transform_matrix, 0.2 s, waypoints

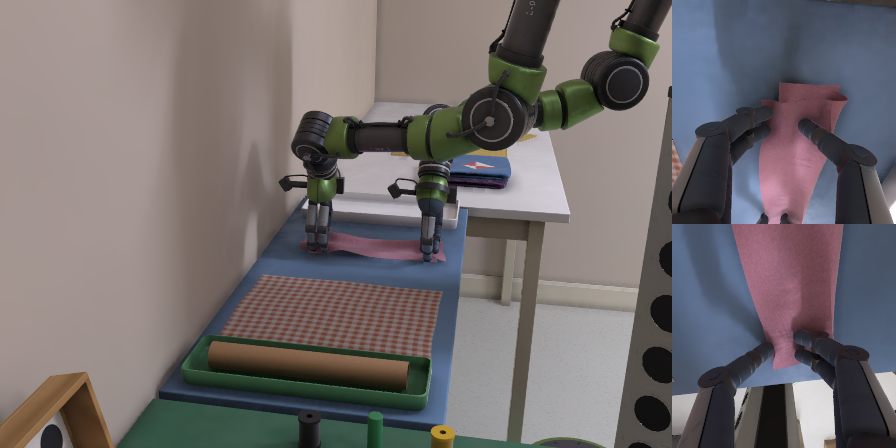R 331 184 798, 3 -3 -100, 58 -82 4, 21, tips 0 -20 146, 12 18 147, -12 19 146. L 504 308 798, -1 3 -100, 58 -81 -2, 29, tips 0 24 145, 12 -21 146, -12 -22 146. Base. Camera -571 1278 1365, 68 -64 -34, -68 -73 1
right matrix: 0.817 0.576 0.028 0.331 0.577 -0.816 -0.026 0.184 0.008 0.037 -0.999 0.798; gripper: 0.021; thumb: 0.000 -0.020 0.146; index: 0.012 0.018 0.147; middle: -0.012 0.019 0.146
left matrix: 0.815 0.580 -0.007 0.504 0.580 -0.814 0.025 0.308 0.009 -0.025 -1.000 0.798; gripper: 0.029; thumb: 0.000 0.024 0.145; index: 0.012 -0.021 0.146; middle: -0.012 -0.022 0.146
base: 0.000 0.000 0.000

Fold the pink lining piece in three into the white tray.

right matrix: 0.817 0.576 0.027 0.330 0.577 -0.816 -0.031 0.182 0.004 0.041 -0.999 0.792; gripper: 0.002; thumb: 0.000 -0.015 0.146; index: 0.012 0.013 0.147; middle: -0.012 0.014 0.146
left matrix: 0.814 0.580 -0.020 0.501 0.580 -0.814 0.033 0.309 0.003 -0.038 -0.999 0.792; gripper: 0.028; thumb: 0.000 0.027 0.146; index: 0.012 -0.016 0.146; middle: -0.012 -0.018 0.146
